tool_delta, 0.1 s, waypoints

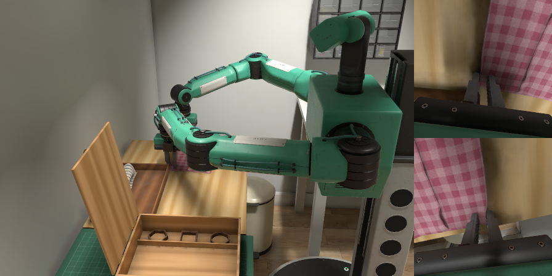R -113 781 1561, 1 100 0, -99 1 17, 15. L -152 781 1363, 1 100 -1, 99 -1 -16, 15. Base. Camera 1575, -1 44 90, 100 2 0

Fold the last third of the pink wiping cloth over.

R499496503499501501493 L500505502500500500493 B500500500
